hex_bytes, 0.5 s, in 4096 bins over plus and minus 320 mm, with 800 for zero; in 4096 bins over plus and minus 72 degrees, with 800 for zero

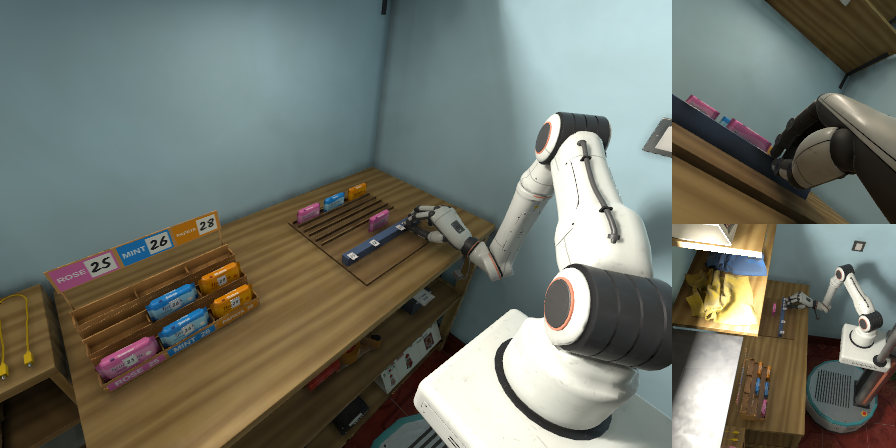R 283 625 871, -58 50 65, -33 -87 37, 0, tips 22 57 176, 33 76 177, 9 76 178, -14 58 86, -30 57 77. Base. Camera 1493, 2 59 81, 100 -4 0

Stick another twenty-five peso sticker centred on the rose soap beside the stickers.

80185E7D581D7FF7FEFFF7FA7FD8038008008008008008007FA8067E67FC8097E6800800800
